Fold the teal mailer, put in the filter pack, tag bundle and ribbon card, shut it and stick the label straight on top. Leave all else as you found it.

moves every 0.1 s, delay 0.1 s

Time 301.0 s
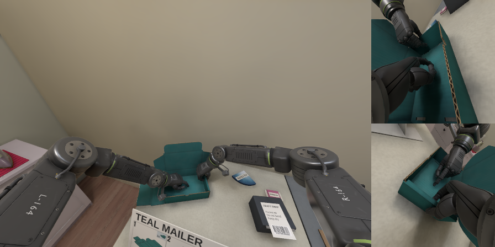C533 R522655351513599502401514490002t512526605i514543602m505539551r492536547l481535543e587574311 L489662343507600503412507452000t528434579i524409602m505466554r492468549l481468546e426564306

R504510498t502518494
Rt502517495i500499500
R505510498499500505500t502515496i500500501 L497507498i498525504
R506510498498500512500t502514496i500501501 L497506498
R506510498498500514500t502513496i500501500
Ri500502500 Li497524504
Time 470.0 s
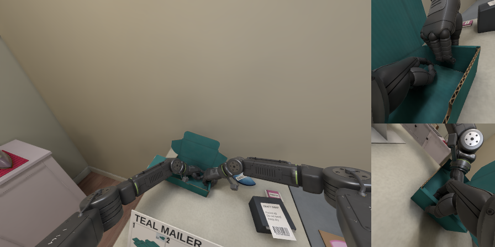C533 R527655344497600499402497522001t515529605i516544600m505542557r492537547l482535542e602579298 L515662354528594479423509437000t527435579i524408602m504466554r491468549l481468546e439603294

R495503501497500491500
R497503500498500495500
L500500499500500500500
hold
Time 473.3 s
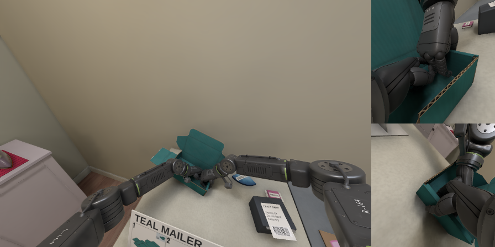C533 R526658344507600495403508521001t515531605i514551604m505540553r492537547l482536542e597578302 L518662353529594479424509436000t527435579i526407602m504466554r491468549l481468546e440603294

R499494499500501500500t499513496 L500504499
R499491499502505503500 L499505500i500499500
R499489499503509507500 L499505500
R499490497505514510500 L499505499i499500500
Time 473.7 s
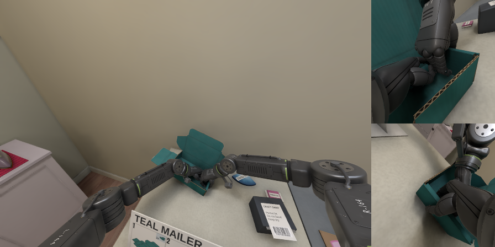C533 R526657344507600495403508523003t515530605i514552604m505540554r492537547l482536542e598578302 L518663353529593479423509436000t527435579i527406601m504466554r491468549l481468546e441603293

R500491497506517512500m500499499 L498507499i498500501
R500491497508519514500 Li496500501
R501491497508519514500r500499499 Li495502501r501501500
R500492497506514511500r500499499 Li493504502
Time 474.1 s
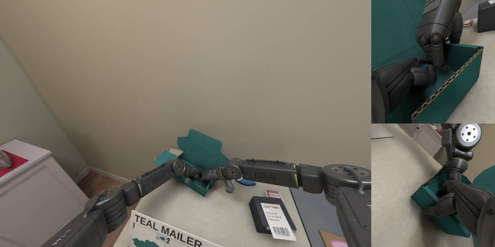C533 R526656343493600501409493542010t516523607i514552604m505539555r491538550l482536542e604578296 L518664353528594479423510437000t527435579i530404600m504466554r491468549l481468546e442603293

R500493498504508507500r500499499 Li492504502
Rr500499499
Rr500499499 Li492505503
Li492506503r500499501
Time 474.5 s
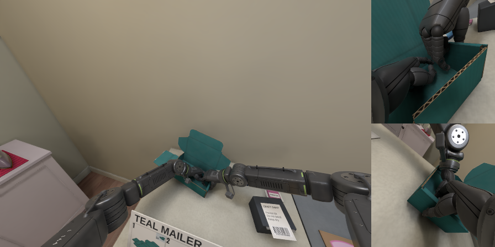C533 R525655343487599505414487549013t515520607i514552604m505540555r491539551l482536542e606579294 L518664353528594479423509437000t527435579i529404600m504466554r492469549l481468546e442603294

Rm500499498r500499499 L497503499
Lr499500500
Rm500499499 Li492505502
Li492506502
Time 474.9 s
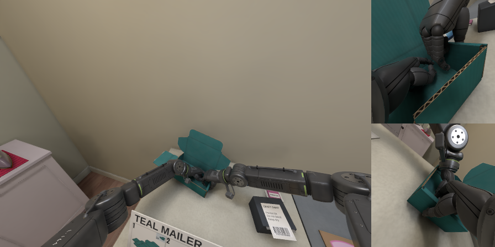C533 R525655343487599505414486549013t515520607i514552604m505540556r491539552l482536542e606579294 L518664353528594479423510437000t527435579i528405601m504466554r492468550l481468546e442603294

Rr500499499 Li491507502
Li491508503
Li491509503
Li491509503
Li491510503
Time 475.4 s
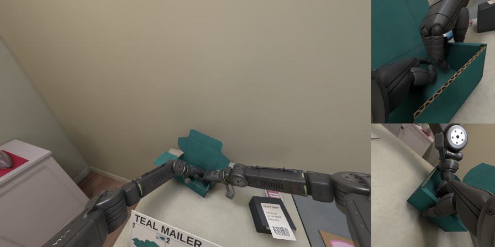C533 R525655343487599505414486549013t515520607i514552604m505540556r490540552l482536542e606579294 L518664353529593479423510437000t527435579i525405601m504466554r491469549l481468546e442604294

Li491511503
hold
hold
Li491511504
hold
Li491512504
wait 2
Li492512503
hold
Li492513504
hold
Li492514504
hold
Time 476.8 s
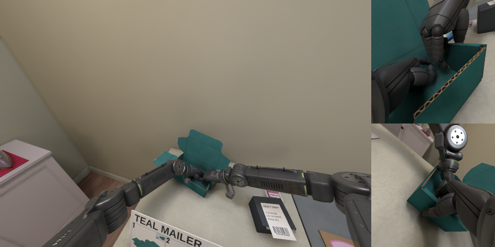C533 R525655343487599505414486549013t515520607i514552604m505540556r490540552l482536542e606579294 L518664353530593480423511437000t527435579i524407602m504466554r491469549l481468546e442604293

Li492513503
hold
Li492514503
hold
hold
Li492515504
hold
hold
hold
Li492516504
hold
hold
hold
hold
hold
Li492517504
hold
hold
hold
hold
hold
Li492518505
hold
hold
Li492516504
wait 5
Li492515503
hold
hold
Li493517503
hold
hold
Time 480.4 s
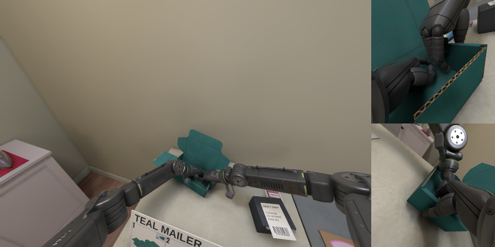C533 R525655343487599505414486549013t515520607i514552604m505540556r490540552l482536542e606579294 L518663353530593480423511437000t527435579i524408602m504466554r491469549l481468546e442604293

hold
Li493517504
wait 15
Li493517505
hold
hold
Li493516504
hold
